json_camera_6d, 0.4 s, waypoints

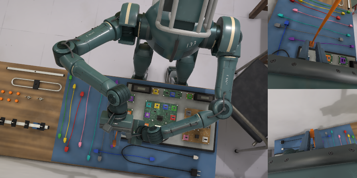R -71 194 989, -10 83 54, -99 -14 3, 13. L -56 196 1287, -71 0 71, 16 -97 16, 19. Base. Camera 1420, 1 -21 -98
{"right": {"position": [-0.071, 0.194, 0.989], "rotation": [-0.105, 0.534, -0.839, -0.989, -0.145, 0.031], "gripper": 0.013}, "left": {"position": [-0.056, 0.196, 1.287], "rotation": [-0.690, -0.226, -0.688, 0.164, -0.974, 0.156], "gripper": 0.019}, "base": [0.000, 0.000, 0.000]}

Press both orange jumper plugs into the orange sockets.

{"right": {"position": [-0.071, 0.194, 0.989], "rotation": [-0.105, 0.534, -0.839, -0.989, -0.145, 0.031], "gripper": 0.000}, "left": {"position": [-0.056, 0.196, 1.286], "rotation": [-0.690, -0.226, -0.688, 0.164, -0.974, 0.156], "gripper": 0.000}, "base": [0.000, 0.000, 0.000]}
